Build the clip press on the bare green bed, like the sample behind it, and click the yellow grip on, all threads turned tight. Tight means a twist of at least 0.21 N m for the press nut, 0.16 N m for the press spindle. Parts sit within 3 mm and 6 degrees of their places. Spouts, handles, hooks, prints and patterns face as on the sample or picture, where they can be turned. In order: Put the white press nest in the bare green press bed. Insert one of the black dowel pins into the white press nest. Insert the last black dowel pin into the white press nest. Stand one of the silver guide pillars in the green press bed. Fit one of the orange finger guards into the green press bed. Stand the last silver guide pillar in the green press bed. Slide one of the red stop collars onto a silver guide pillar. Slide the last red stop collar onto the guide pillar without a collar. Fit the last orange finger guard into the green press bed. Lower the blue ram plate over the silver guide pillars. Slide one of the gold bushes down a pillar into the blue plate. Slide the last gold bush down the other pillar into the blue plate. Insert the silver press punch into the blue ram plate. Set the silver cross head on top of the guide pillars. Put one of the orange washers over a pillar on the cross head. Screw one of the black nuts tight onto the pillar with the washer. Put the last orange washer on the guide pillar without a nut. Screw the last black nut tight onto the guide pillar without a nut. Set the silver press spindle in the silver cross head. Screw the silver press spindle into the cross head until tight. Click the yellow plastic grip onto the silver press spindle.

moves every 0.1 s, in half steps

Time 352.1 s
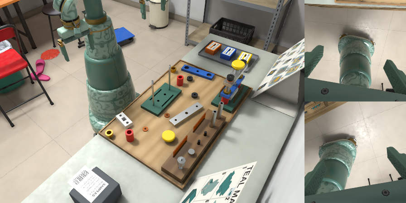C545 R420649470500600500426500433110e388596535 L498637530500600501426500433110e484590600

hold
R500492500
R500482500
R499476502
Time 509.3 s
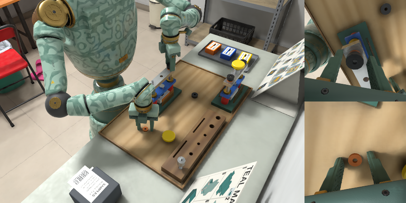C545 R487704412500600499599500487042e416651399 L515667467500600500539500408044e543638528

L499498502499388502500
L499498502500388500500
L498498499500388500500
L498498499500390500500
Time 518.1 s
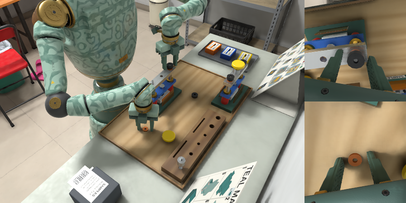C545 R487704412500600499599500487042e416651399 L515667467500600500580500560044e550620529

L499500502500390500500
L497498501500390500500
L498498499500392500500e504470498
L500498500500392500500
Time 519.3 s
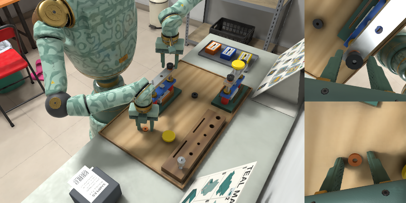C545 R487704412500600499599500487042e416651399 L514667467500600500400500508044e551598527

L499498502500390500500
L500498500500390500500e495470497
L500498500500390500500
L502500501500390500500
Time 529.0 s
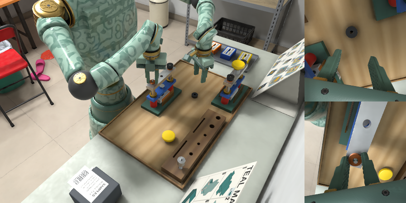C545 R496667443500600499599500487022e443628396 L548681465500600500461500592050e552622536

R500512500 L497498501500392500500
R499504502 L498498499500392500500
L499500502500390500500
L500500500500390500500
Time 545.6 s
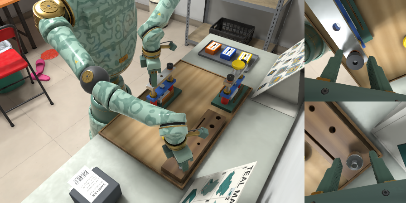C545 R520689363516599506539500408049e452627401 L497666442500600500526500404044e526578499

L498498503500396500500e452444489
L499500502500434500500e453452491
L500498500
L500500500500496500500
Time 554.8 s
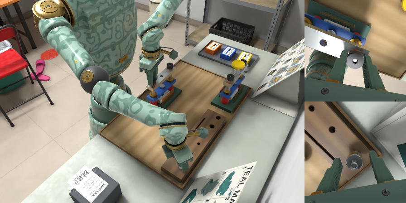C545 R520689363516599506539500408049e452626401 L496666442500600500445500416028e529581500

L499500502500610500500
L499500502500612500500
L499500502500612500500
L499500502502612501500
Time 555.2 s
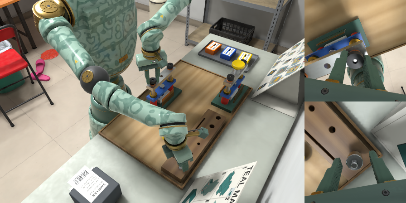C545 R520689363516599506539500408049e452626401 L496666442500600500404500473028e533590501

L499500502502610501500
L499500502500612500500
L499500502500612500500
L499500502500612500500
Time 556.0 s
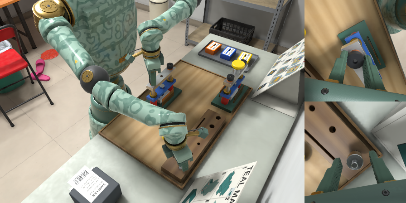C545 R519689363516599506539500408049e452626401 L496666442500600500479500598028e536606503

L502502501500612500500
L502502501500612500500
L502502501500610500500
L502502501500610500500
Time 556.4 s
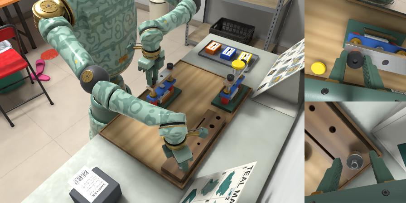C545 R519689363516599506539500408049e452626401 L496666443500600500565500576028e536613503

L503502499500612500500e492540502
L503502499501612498500
L503502499500612500500
L503502499498612499500
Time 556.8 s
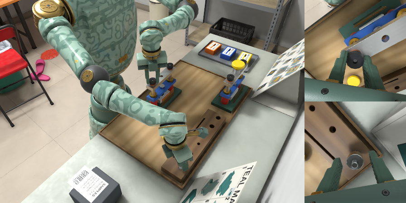C545 R519689363516599506539500408049e452626401 L496667443499600500600501504028e534621504

L504502501498610499500e487540501
L504502501498612499500
L504502501498612499500
L504502501498610499500
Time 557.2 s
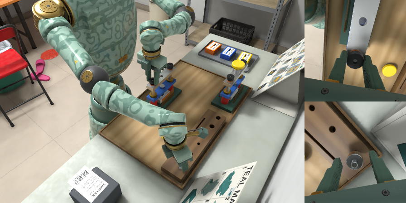C545 R519689363516599506539500408049e452627401 L496667443499600500571501430028e531628504

L504502501498610499500e480538501
L504502501498600499500
L503502502498586499500e474542499
L504502501499570497500e461554498
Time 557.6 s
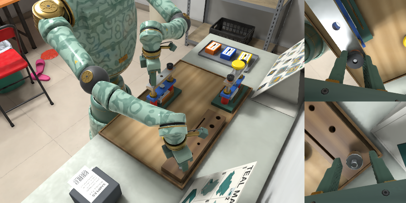C545 R519689363516599507539500408049e452627401 L496667443499600501510501401028e527636504

L504502501498540499500
L504502501498514499500
hold
hold
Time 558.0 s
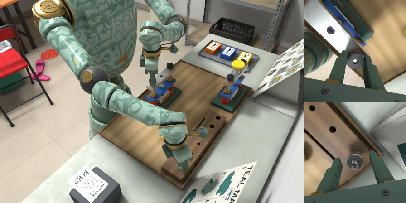C545 R519689363516599506539500408049e452627401 L496667443499600500498500400028e523640503

L503502502498454499516
L503502502498408499500
L499500502500390500500
L496496499500390500500
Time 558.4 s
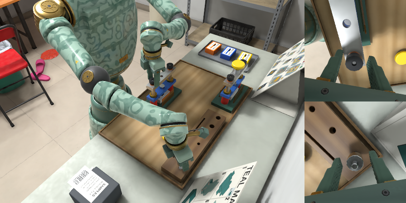C545 R520689363516599506539500408049e452627401 L497667443500600500548500412044e527636504

L497496501500390500500
L497498501499392502500
L497498501499390502500
L499498502500390500500e513468499
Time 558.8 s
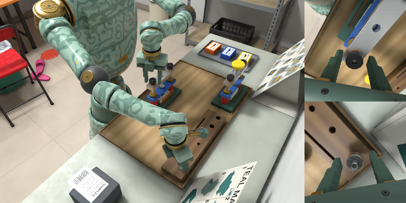C545 R520689363516599506539500408049e452627401 L496667443500600500599500484044e532627504

L499498502500392500500
L497498501500392500500
L498498499500390500500
L500498500500390500500e508468498
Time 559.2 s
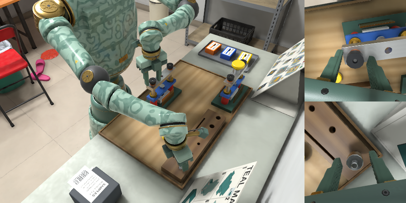C545 R520689363516599506539500408049e452626401 L496667442500600500580500560044e534620503

L499498502499390502500
L499500502499392502500
L499500502500392500500e504472498
L500498500500390500500e502478497
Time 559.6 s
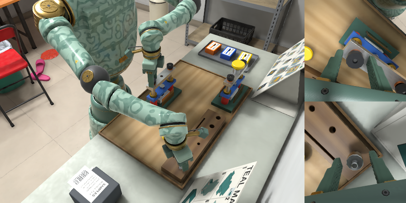C545 R520689363516599506539500408049e452626401 L496667443500600500522500598044e535614503

L497498501500390500500
L499500502502390501500
L497498501500390500500
L500498500500390500500
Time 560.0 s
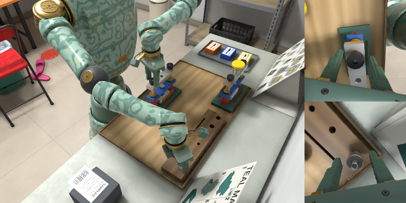C545 R520689363516599506539500408049e452627401 L496667442500600500436500577044e536607502

L500498500500390500500e500470500
L499498502499390502500
L497498501500392500500
L499498502500390500500
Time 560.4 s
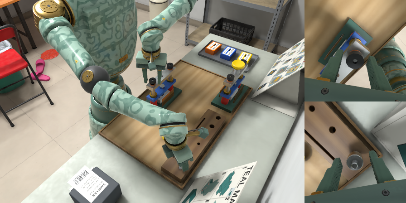C545 R520689363516599506539500408049e452627401 L496667442500600500402500517044e535599502

L500498500500390500500
L499498502500390500500
L500498500500392500500
L502498501500392500500
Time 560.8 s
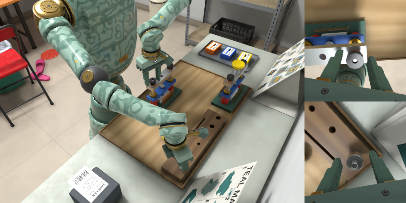C545 R520689363516599506539500408049e452627401 L496666442500600500419500441044e533591501

L502498501500390500500
L499498502500390500500
L499500502500390500500
L499500502500390500500
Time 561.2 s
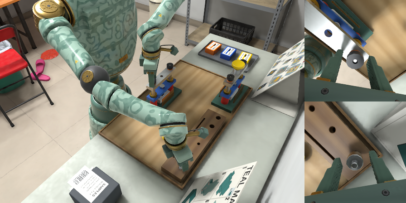C545 R520689363516599506539500408049e452627401 L496667442500600500497500400044e529582500

L499498502500390500500
L502498501498398499500
L500498500498436499500
L500498500500476500500
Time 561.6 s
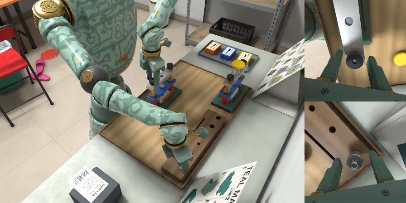C545 R520689363516599506539500408049e452627401 L496666442500600500553500415044e524575499

hold
hold
L499498502500548500460e509512501
L499498502500594500460
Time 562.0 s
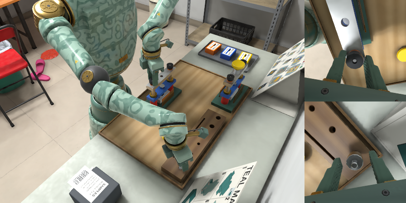C545 R520689363516599506539500408049e452626401 L496666442500600500543500410033e525576499

L499500502500610500467
L500500500499612502500
L499500502499612502500
L499500502500612500500
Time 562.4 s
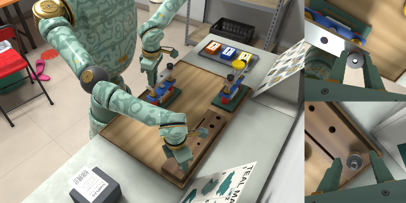C545 R520689363516599506539500408049e452626401 L496666442500600500454500411028e531584500

L497500501500612500500
L497502501500612500500
L499502502500612500500
L499502502500612500500
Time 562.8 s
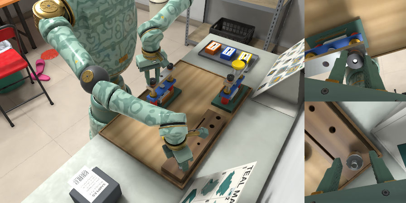C545 R520689363516599506539500408049e452626401 L496666442500600500403500474028e534593501

L499502502500612500500
L499502502500612500500
L499502502500612500500
L499502502500614500500
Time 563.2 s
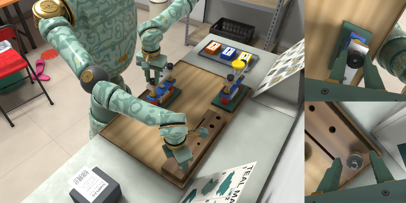C545 R520689363516599506539500408049e452626401 L496666442500600500415500553028e535601502

L499502502500612500500
L501502503500612500500
L502502501500612500500
L502502501500614500500
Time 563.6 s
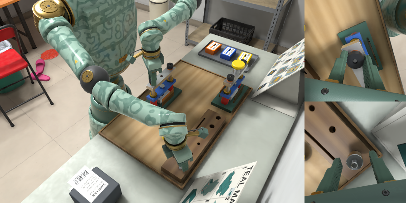C545 R519689363516599506539500408049e452626401 L496667442500600500481500598028e536609503

L502502501500612500500e496542502
L502502501500612500500
L502502501500612500500
L502502501501612498500
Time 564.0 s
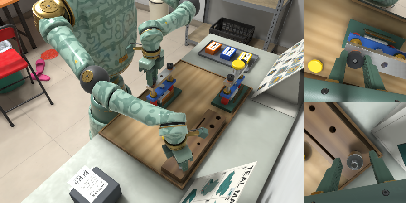C545 R520689363516599506539500408049e452626401 L496667443499600500559500580028e535616504

L503502499501614498500e489542502
L503502499498614499500
L503502499498612499500
L503502499498612499500
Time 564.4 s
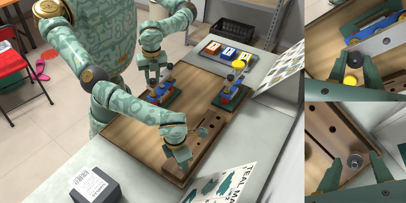C545 R519689363516599506539500408049e452626401 L496667443500600500599500511028e533624504

L503502499498612499500
L503502499498614499500e483538501
L503502499500616500500
L502502501501616498500
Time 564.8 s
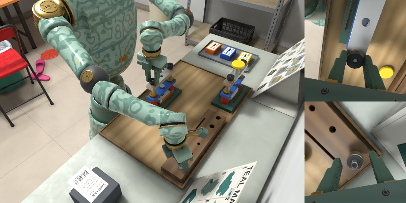C545 R519689363516599506539500408049e452627401 L496667443499600500583501444030e530631504

L502502501499616497500e477536499
L502500501498608499500
L500500500500570500500
L498500499500528500500
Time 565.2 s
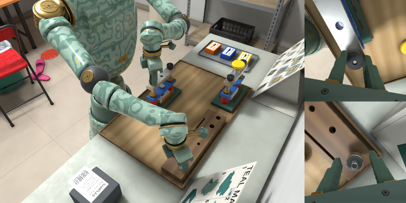C545 R520689363516599506539500408049e452627401 L497667443500600500526500404029e526637504

hold
hold
R500498500500500500460 L499500502500504500522
R500498500500500500460 L502500501
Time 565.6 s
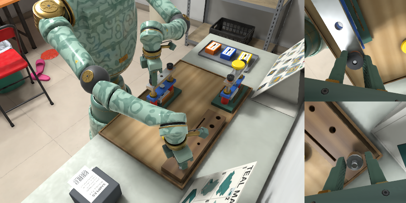C545 R520689363516599506539500408027e452626401 L497667443500600500525500403043e526637504

R500498500500500500465
R499496502 L502498504500500500500
R499480502 L515484510500494500500
R499460502 L536472519500490500500
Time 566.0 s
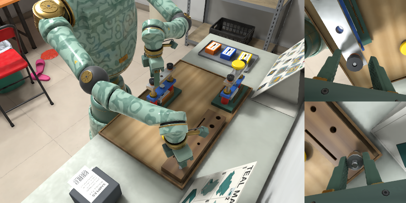C545 R520686363516599506539500408027e451626400 L499665444500600500527500404050e528636505

R498446506500496500500 L560470533500486500500
R499442516500492500500 L580474546500482500500e557480552
R494444542500484500500 L589480554500478500500e556486564
R489448570500476500500 L590486560501478498500e553488572
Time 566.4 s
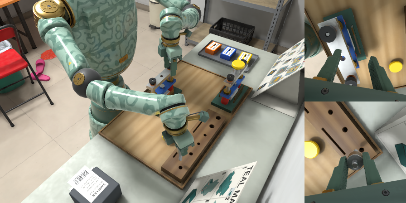C545 R519676367515599507544499410027e446626397 L514661452500600500538500408050e539631515

R483452590502470501500 L587490565501478498500
R482454603502466501500 L585492567500480500500
R483458609502464501500 L583496570500480500500
R483462609502464501500 L581498573503478499500
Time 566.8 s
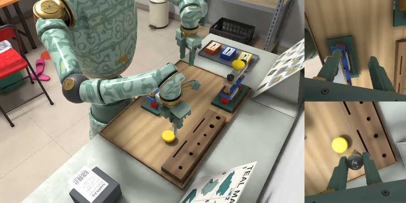C545 R516665390513599510566499425027e439628393 L534659468500600499554500416050e548630532

R483464609503466502500 L579500577503478499500
R482466610503466502500 L576502577500480500500e514506584
R482466610502466501500 L569506580500488500500e505512583
R482468610502466501500 L562508577e501512575
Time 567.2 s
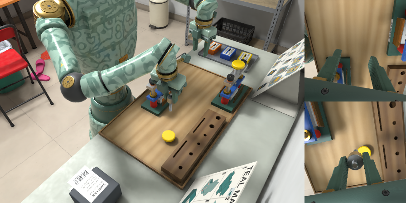C545 R512658412510599513582499443027e438626392 L550660485500600500563500422050e552630550

R482468610502464501500 L547512563
R482470613502464501500 L532516543
R483472611502466501500 L516510523
R482474610502466501500
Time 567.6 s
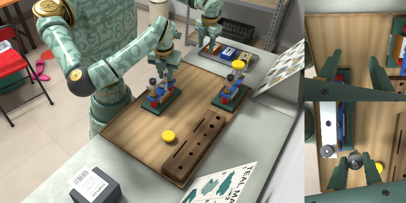C545 R509653436506599515594500465027e444623394 L556662493500600500563500422050e551633560

R481476608502466501500
R483480602502468501500
R486490582502476501500e539498528
R490498558500484500500
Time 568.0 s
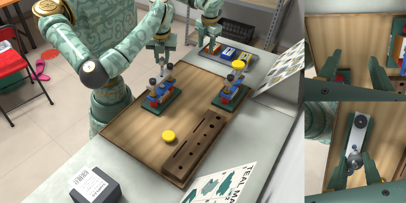C545 R506650454502599516599500485027e453620399 L556662493500600500563500422050e551633560

R494500530501490498500
hold
R499498502
hold
R500500500
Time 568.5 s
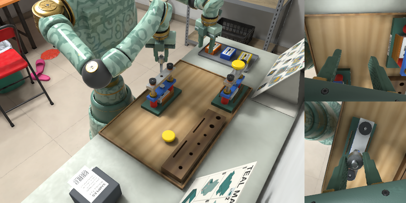C545 R505650457502599517599500488027e454621401 L556662492500600500563500422050e551633560

R500510493
R499518487
R499518490
R499510497
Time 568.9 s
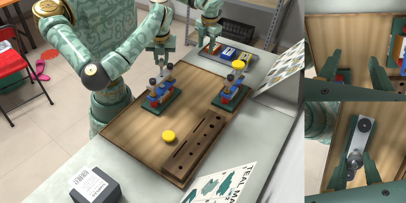C545 R505653455502598517599500488027e453623401 L556662492500600500563500422050e551633560

R499508502498500499500
R497510501
R497522501
R498536499
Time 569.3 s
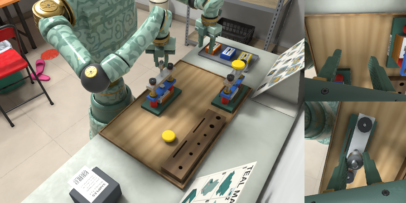C545 R505655455503599516599499488027e452626401 L556662492500600500563500422050e551633560

R500546500
R500546500e487546513
R499530502
R499514502
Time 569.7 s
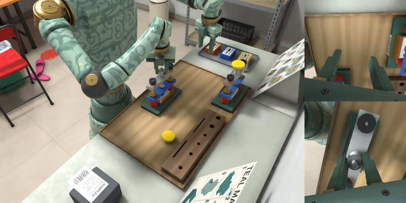C545 R505665455503599517599499488027e450634403 L556662492500600500563500422050e551633560

hold
hold
R500502500500500500515
hold
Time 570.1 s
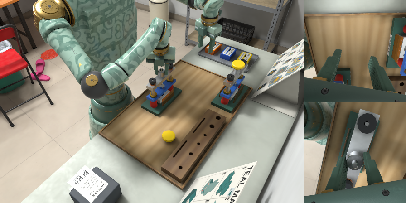C545 R505665455503599517599499488042e450634403 L556662492500600500563500422050e551633560

hold
hold
hold
R499498502493500500500
R499498502484500502500
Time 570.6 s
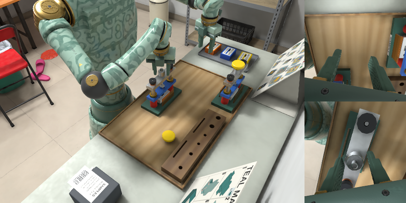C545 R505666455503599515599499488042e450634403 L556662492500600500563500422050e551633560

R500498500478500504500
R498498499477494506500
R498498499484458502500
R499498502496420499500e507520514
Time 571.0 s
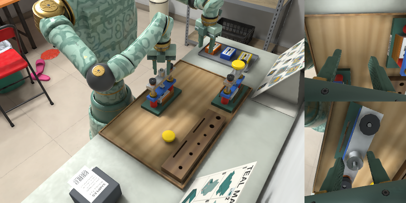C545 R505665455500600500600500500042e456628405 L556662493500600500563500422050e551633560

R499500502500402500500
R500500500500398500500e500512507
R500498500498396499500e500498500
R497498501500398500500e499496497
